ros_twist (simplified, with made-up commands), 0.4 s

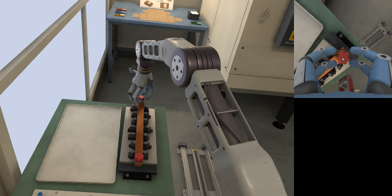R 524 -712 890, 1 0 -100, -71 -70 -1, 31, tips 18 -23 131, 18 24 130, -18 23 131, -18 -24 130. Base. Camera 577 201 1518, -7 -83 -56, -99 2 10

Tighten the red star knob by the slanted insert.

twist: {linear: {x: 0.001, y: 0.000, z: 0.077}, angular: {x: 0.00, y: 0.00, z: 0.02}}
gripper: {position: 0.040}
thumb: {thumb_x: 0.000, thumb_y: -0.018, thumb_z: 0.000}
index: {index_x: 0.000, index_y: 0.015, index_z: 0.002}
middle: {middle_x: 0.000, middle_y: 0.013, middle_z: 0.000}
ring: {ring_x: 0.000, ring_y: -0.014, ring_z: 0.002}
cmd_vel: {linear: {x: 0.000, y: 0.000}, angular: {z: 0.000}}
